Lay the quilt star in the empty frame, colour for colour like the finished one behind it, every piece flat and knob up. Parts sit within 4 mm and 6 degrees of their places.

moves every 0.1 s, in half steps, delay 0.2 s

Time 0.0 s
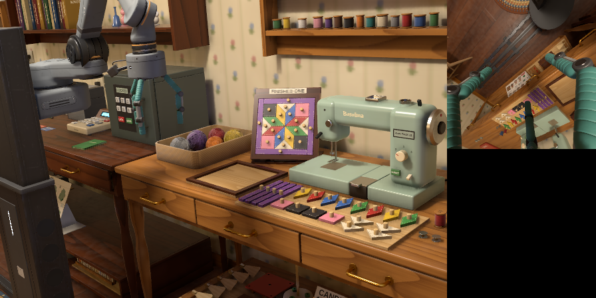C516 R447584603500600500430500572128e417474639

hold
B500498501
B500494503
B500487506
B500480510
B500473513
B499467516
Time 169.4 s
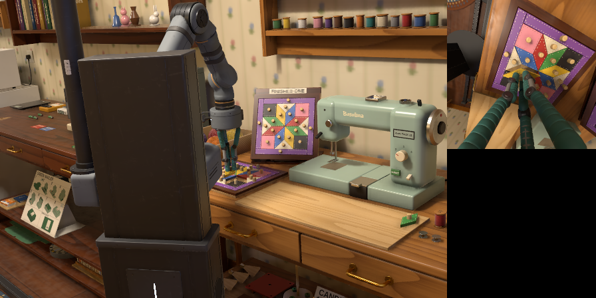C516 R494640675500600500467499594011e475518647

hold
hold
R502512499500502500500
R501522498500504500500
R500526500499504498500
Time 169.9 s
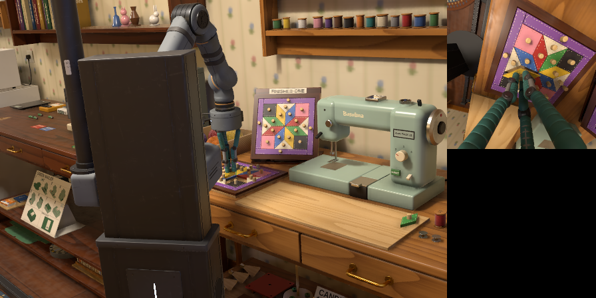C516 R494642675500600501467499594011e475519648

R500520500
R500516500500500500500
R500512500500500500511
R500508500500500500500
hold
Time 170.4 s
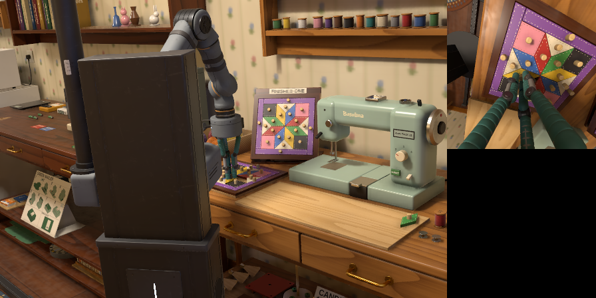C516 R494647675500600500469500595012e477522650

hold
hold
hold
R500484500
R502470499
R507460494500502500500
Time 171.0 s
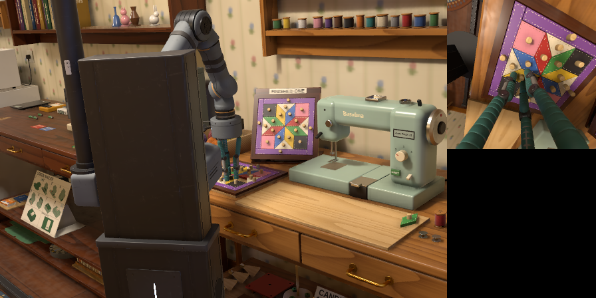C516 R494646675500600500469500595022e476522650

R515460486500504500500
R530472472500508500500
R545488457498510501500
R562498445498510501500
R576502433500510500500
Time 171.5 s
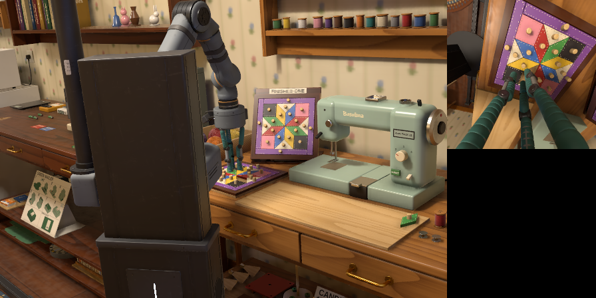C516 R500638670500600500474500597022e479515643

R580500427500510500500e553500459
R581500423500510500500
R580500425498510501500
R580500427498510501500
R582500425498510499500
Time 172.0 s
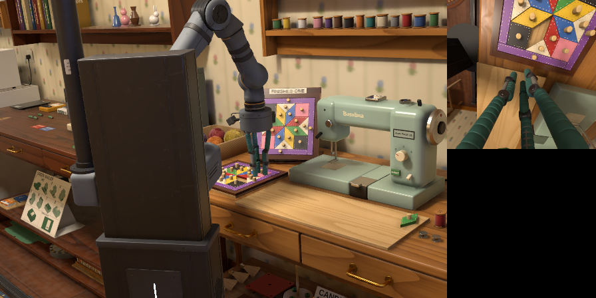C516 R521638651500600501483499599022e494515633

R580500425499510498500
R580500425500510500500
R582500425500510500500
R582500427499510498500
R580500425498510499500
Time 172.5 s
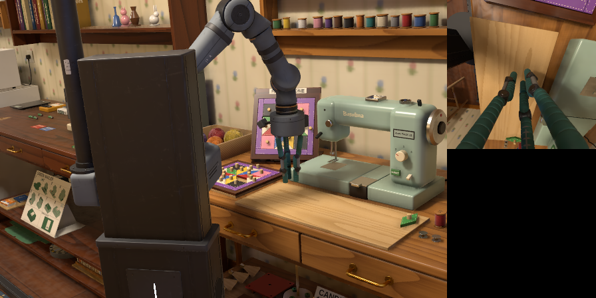C516 R543638631499600501492499600022e510516621

R580500425498510501500
R580500425500510500500
R582500427499510498500
R580500425499510498500
R580500425499510498500
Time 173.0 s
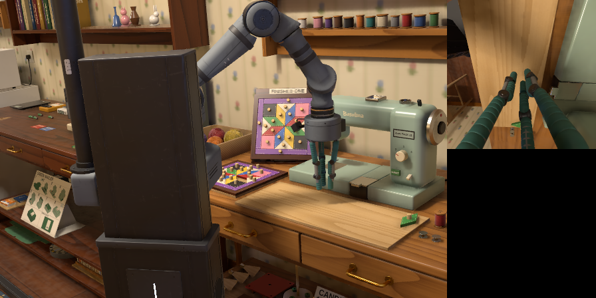C516 R565638611499600500502500600022e526520609

R580500425499510498500
R580500427500510500500
R582500427499510498500
R582500425499510498500
R578500428499510498500
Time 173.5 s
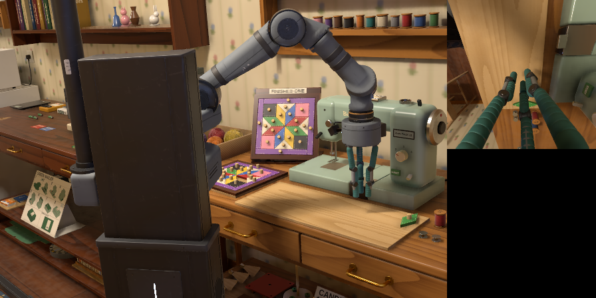C516 R587638591499600500511500599022e542527596

R570500436501510498500
R560502445501510498500
R547504457499510498500
R534508471499508498500
R520512482499506498500
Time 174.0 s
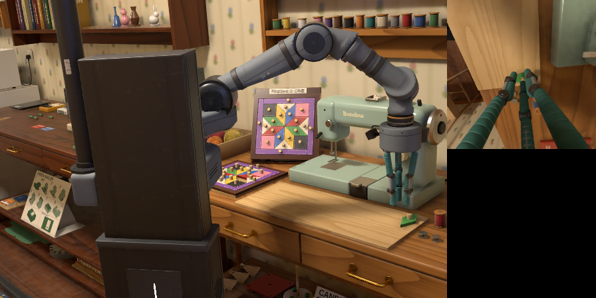C516 R605638575499600500520500598022e555536584

R510514491
R504510499
R500506500
hold
hold
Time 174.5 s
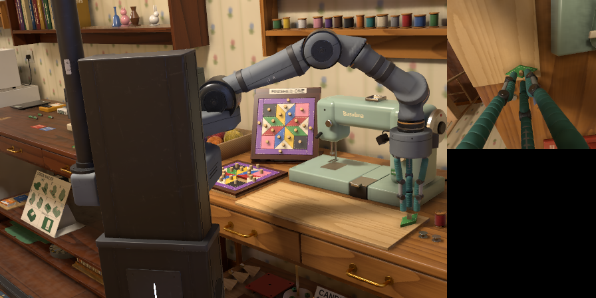C516 R608641573500600500523500597022e557539582

hold
R500512500
R500526500
R500528500
R500522500500500500486
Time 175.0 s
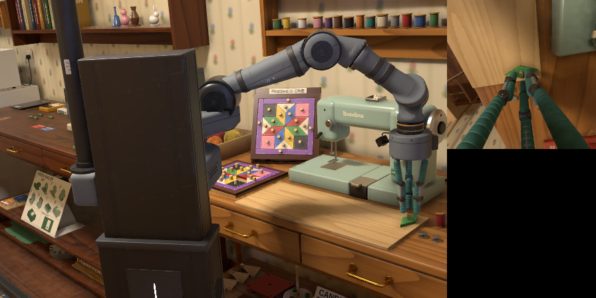C516 R608644573500600500523500597022e558540582

R500512500
R500506500
hold
hold
hold
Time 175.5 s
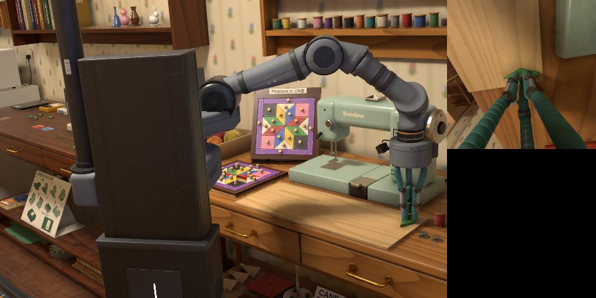C516 R608647573500600500523500597011e559542582

hold
R500486500500500500490
R498470501e487488505
R493460506500496500500e484476508
R485458514500492500500e479470514
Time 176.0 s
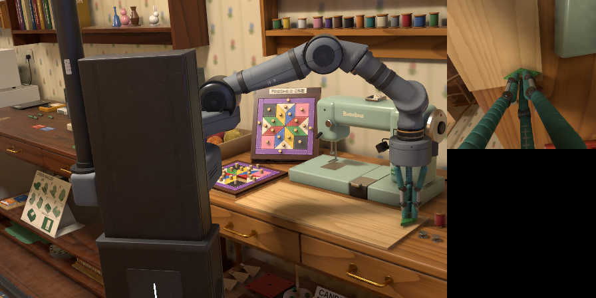C516 R608644573500600500523500597011e557541582

R471468530500486500500e473464524
R456480545501480502500
R438490562499476502500
R424496574499476502500
R419500579501478502500
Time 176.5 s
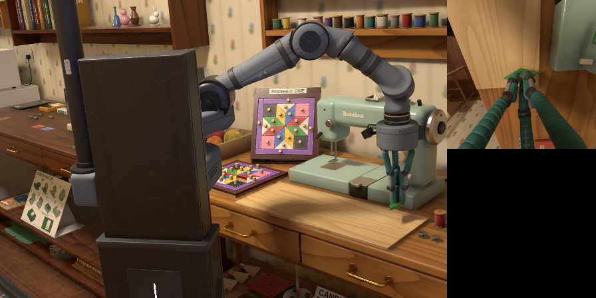C516 R598637582501600500508500600011e548531590

R420500581501478502500
R419500579501478502500
R419500579499478502500
R419500579499478502500
R420500581501478502500
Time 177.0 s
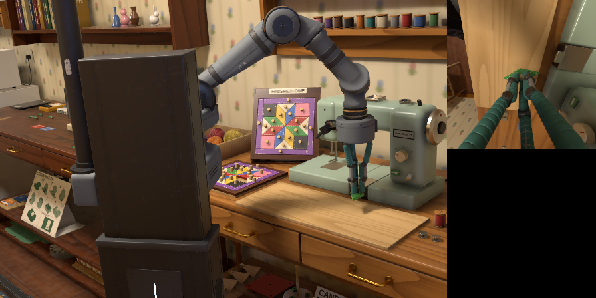C516 R576637604501600500487500599011e533522604

R420500581501478502500
R418500581501476502500
R420500581500476500500
R420500581500478500500
R419500579501478502500
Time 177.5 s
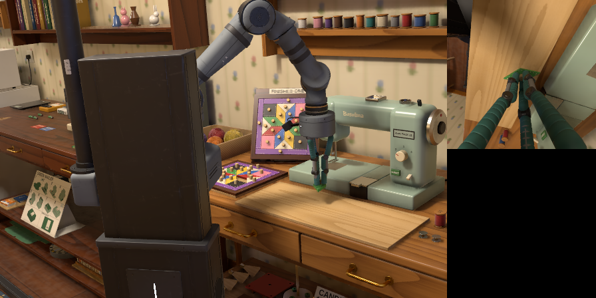C516 R554637625501600500466500594011e517517618

R420500581501478502500
R420500581501476502500
R418500581501476502500
R420500581502478499500
R419500579502478499500
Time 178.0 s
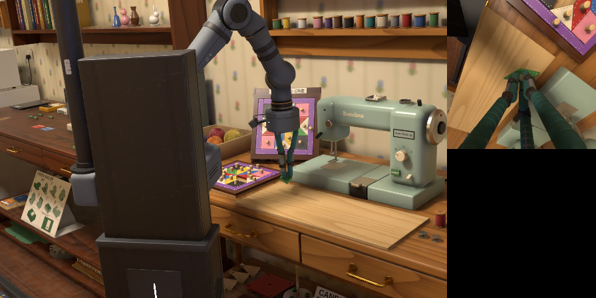C516 R532637647500600500447500585011e502515631

R419500579501478502500
R421500578501478502500e440510540
R430500572501476502500e445512535
R439500559502478499500e459508531
R454506547502480499500
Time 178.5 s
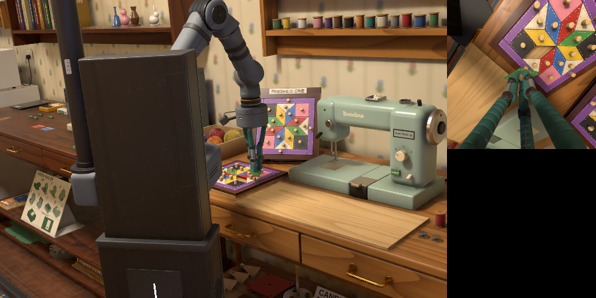C516 R511637667500600499430500571011e486516642

R469510533502482501500
R482514519501488502500
R490516509500494500500
R497512505
R501506502
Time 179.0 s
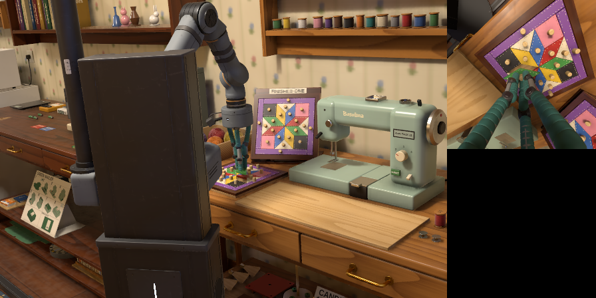C516 R503640675500600500421500561011e481518647

R500502500
hold
hold
hold
R499512498
R499524498500498500500
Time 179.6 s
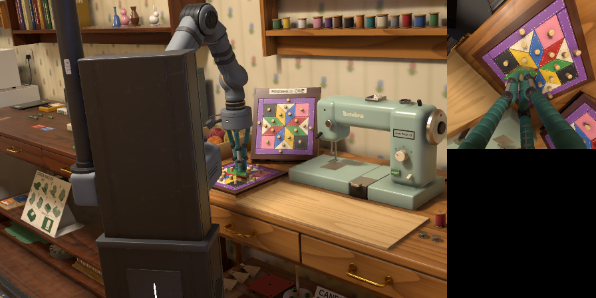C516 R502641675500600500421500561011e481519648

R500526500
R501520502
R500516500
R500512500500500500511
R500508500
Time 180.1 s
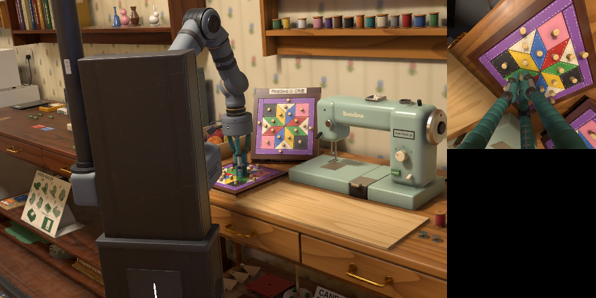C516 R502646675500600500420500560011e483522650

hold
hold
hold
hold
R500486500
R498468501
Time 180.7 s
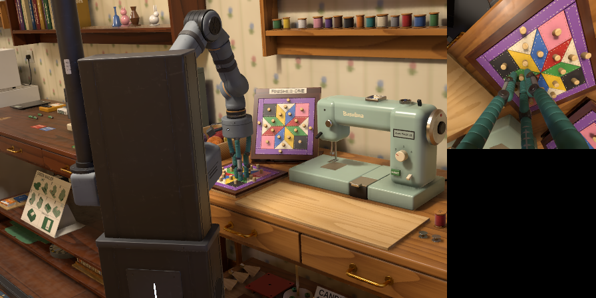C516 R502647675500600500420500560022e484523650

R492454500500500500503
R484446500500500500509
R465446501
R447450501500500500512
R431456504
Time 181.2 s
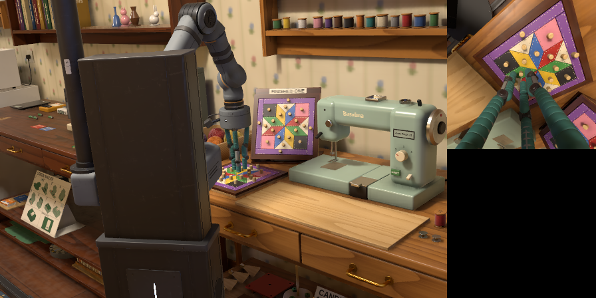C516 R500637675500600500420500560031e477515645

R418458503499500502515
R412464504
R410468505500500500516
R410472505
R412476504498500501514
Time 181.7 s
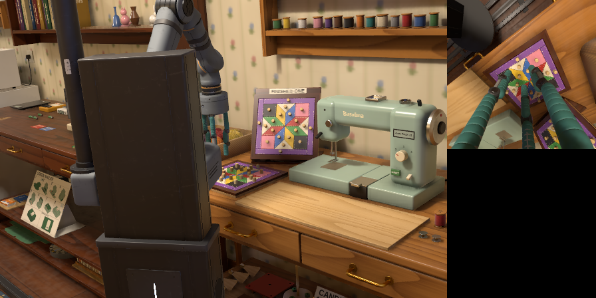C516 R479625676500600500420500560050e460507639

R420482504
R431488504501500502507
R447492501
R463494501
R482498501
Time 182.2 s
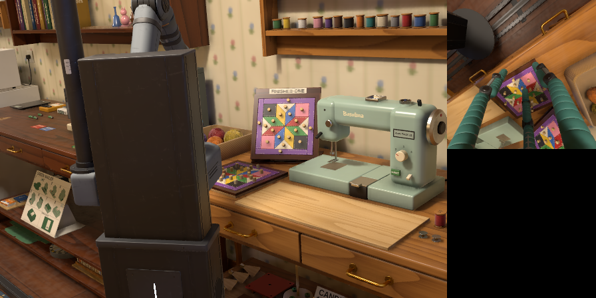C516 R458620676500600500420500560070e447504635

hold
hold
hold
hold
hold
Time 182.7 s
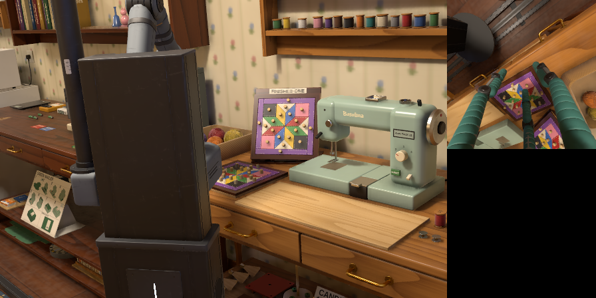C516 R455619676500600500420500560070e446504635

hold
hold
hold
hold
hold
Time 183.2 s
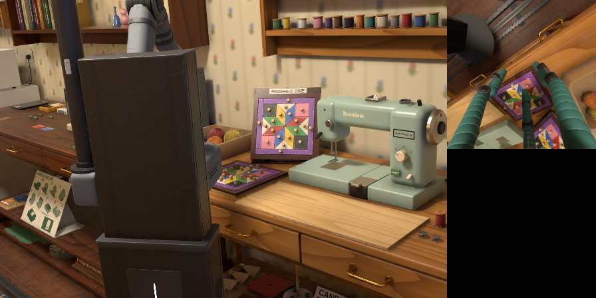C516 R455619676500600500420500560070e446504635

hold
hold
hold
hold
hold
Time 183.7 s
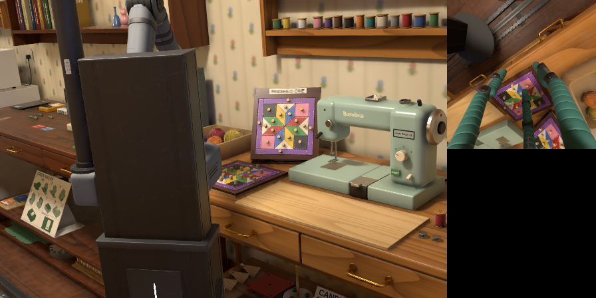C516 R455619676500600500420500560070e446504635

done
